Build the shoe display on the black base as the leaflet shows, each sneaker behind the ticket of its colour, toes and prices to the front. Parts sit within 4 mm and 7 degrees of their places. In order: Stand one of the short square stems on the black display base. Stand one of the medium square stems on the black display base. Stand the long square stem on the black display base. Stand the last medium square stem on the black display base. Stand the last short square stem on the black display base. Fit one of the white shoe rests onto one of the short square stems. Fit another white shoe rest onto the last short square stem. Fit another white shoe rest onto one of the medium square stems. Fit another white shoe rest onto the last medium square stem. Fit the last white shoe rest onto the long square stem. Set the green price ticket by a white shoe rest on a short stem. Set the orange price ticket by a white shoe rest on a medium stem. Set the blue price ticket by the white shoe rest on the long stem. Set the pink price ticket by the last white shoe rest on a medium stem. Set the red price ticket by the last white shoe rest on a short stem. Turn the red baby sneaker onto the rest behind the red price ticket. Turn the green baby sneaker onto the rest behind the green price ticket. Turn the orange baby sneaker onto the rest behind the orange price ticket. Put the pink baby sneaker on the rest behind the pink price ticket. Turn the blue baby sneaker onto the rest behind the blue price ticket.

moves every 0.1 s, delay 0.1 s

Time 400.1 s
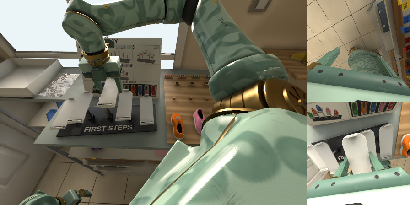C549 R457574329501600501600499505057e529513348 L420661244500600500565500576110e464615189 E450549

R474502497
R488507499
R497506500
hold
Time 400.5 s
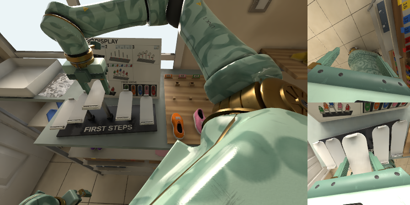C549 R448575328499600501600500506057e518514346 L420661244501600500565500576110e464615189 E450549

R500500500
hold
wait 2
R500501500500500499500
R500503500
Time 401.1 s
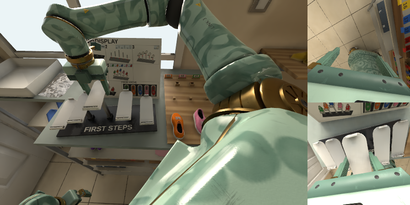C549 R448576328499600501600501506057e518514346 L420661244501600500565500576110e464615189 E450549

R500503500
R501502500
R501503500
R501504500
